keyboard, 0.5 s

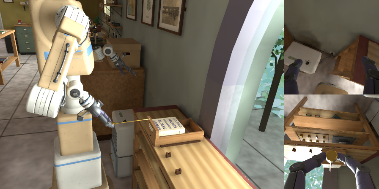R -121 517 826, 58 78 21, -34 1 94, 18, tips 0 -18 145, 0 17 146. L -75 468 1444, 60 77 22, 60 -25 -76, 126, tips 0 74 146, 0 -74 147. Base. Camera 667, 2 40 92, 100 -5 0

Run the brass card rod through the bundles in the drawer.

R> d1 f1 s2 x14 L> d1 r1 s2 B 8 35 -3.6
